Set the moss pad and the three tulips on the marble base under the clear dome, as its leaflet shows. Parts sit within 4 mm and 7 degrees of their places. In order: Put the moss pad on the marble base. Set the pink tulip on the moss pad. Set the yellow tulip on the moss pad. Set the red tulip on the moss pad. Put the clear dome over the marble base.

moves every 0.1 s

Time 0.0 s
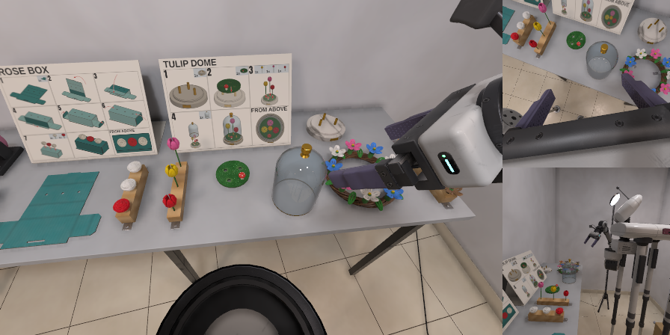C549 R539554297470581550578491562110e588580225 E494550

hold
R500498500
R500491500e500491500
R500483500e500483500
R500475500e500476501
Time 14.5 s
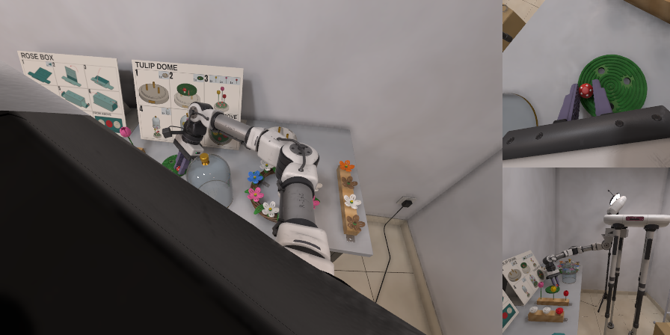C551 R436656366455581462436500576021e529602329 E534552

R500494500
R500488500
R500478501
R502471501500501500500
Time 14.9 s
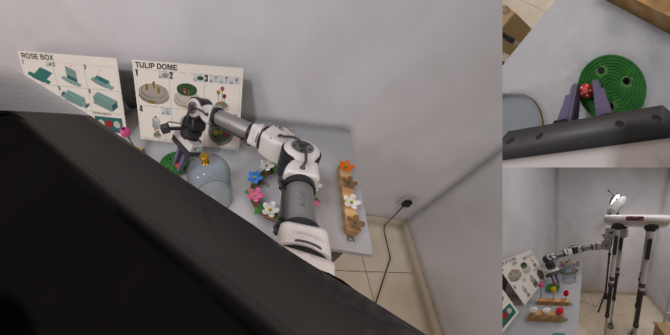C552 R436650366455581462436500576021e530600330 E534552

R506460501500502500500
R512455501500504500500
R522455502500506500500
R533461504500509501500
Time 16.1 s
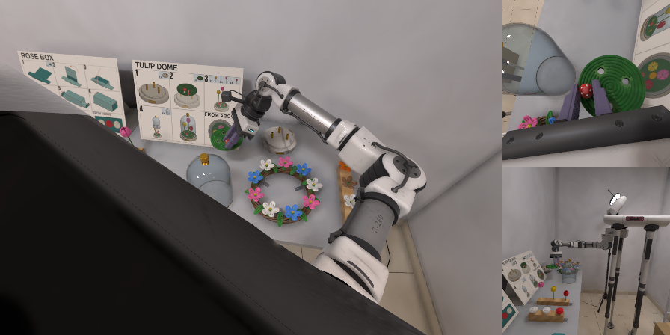C551 R485627371443581488479499598021e572590310 E534552

R556498506500516500500
R556498506500516500500
R555499505500515500500
R553500505500514500500
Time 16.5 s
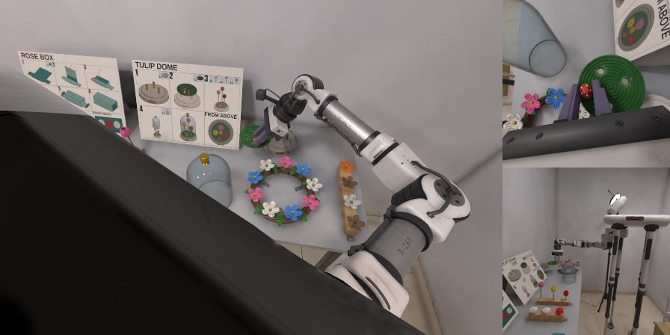C551 R507626373441581501500499600021e584590297 E534552

R548504505500513500500
R542508504500512500500
R531514503500509499500
R521516502500506499500
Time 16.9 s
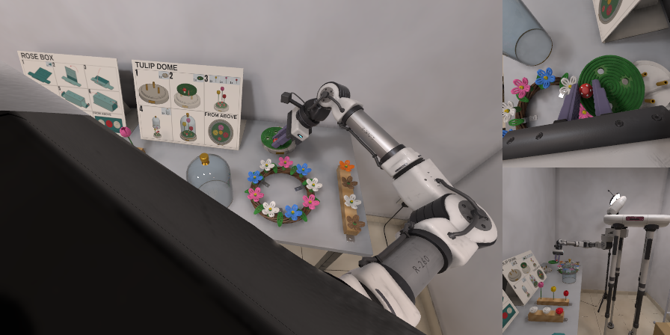C551 R522630375442581510515499599021e590592287 E534552

R511515501
R506512500500501500500
R502507500
R500503500
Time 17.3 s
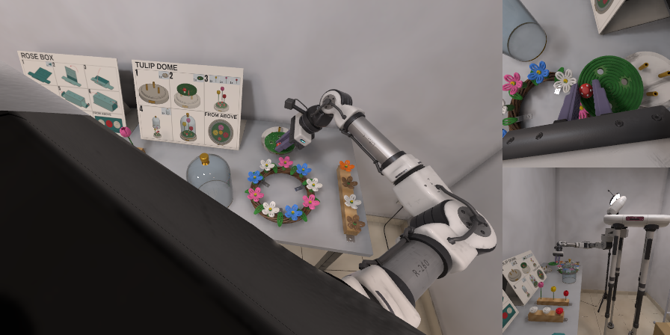C552 R524634375442581511517499599021e591594285 E534552

hold
hold
hold
R501500506
R502502513501500500500
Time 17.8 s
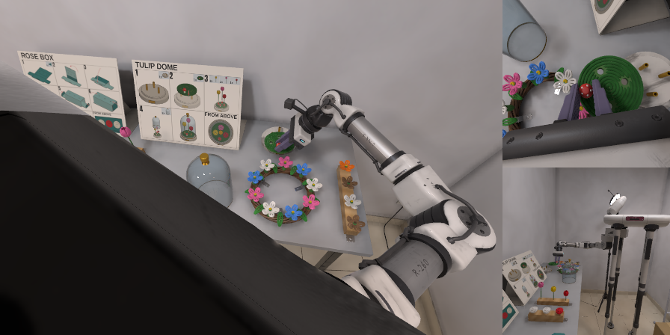C551 R524634375442581511517499599021e590594286 E534552

R503503523
R503505530501501500500
R504506537
R505508539
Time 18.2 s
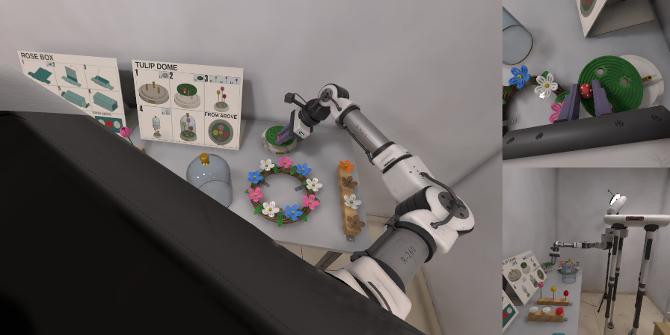C551 R526636387442581512518498598021e585594294 E534552

R505509534
R504511527501500499500
R502511516
R501510508
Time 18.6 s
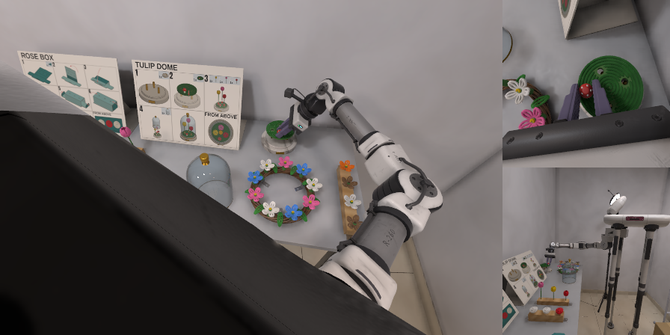C552 R527640398443581512517497598021e578595303 E534552

R501507503501501500500
hold
R500500500
hold
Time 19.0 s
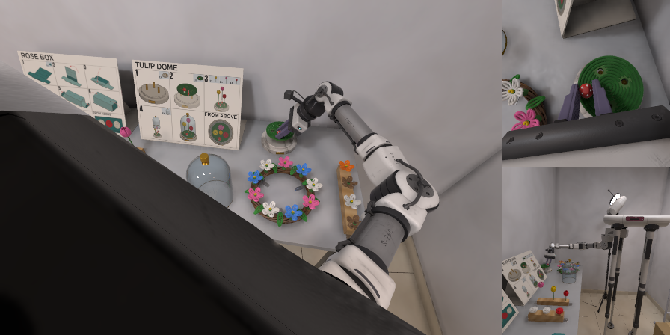C551 R527642399443581513518497598021e578596303 E534552

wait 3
R500502500
R500504500
R500506500
R500506500
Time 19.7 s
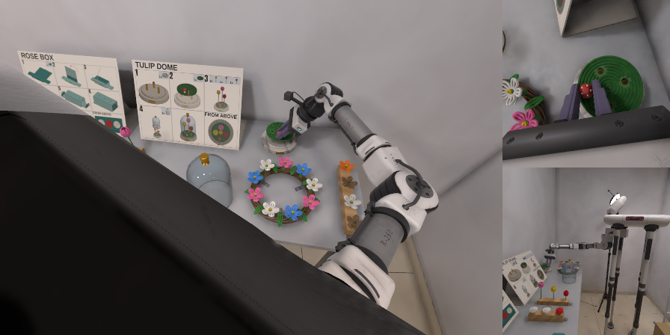C552 R527643399443581513518496598021e578596303 E534552

R500506500
R500506500
R500506500
R500506500
